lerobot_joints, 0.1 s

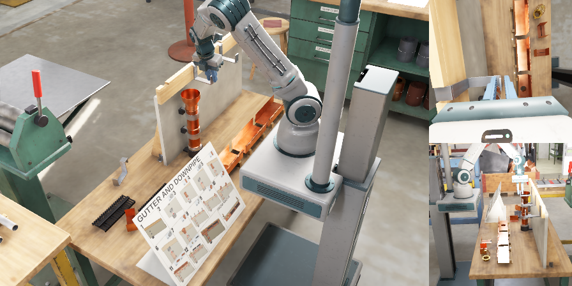R joints -33 33 -57 115 20 42 58, 496 -147 345, 0 -26 -97, -100 0 0, 17. Torso joints 601. Base. Camera -311 1072 1211, 43 -64 -64, -85 -53 -4
{"j1.pos": -32.7, "j2.pos": 33.5, "j3.pos": -56.5, "j4.pos": 114.9, "j5.pos": 19.9, "j6.pos": 41.6, "j7.pos": 58.1, "grip.pos": 15, "t1.pos": 601.3, "forward.pos": 0.0, "left.pos": 0.0, "turn_left.pos": 0.0}

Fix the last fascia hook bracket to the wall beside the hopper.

{"j1.pos": -33.6, "j2.pos": 32.6, "j3.pos": -57.2, "j4.pos": 115.2, "j5.pos": 19.5, "j6.pos": 41.8, "j7.pos": 58.5, "grip.pos": 15, "t1.pos": 601.3, "forward.pos": 0.0, "left.pos": 0.0, "turn_left.pos": 0.0}
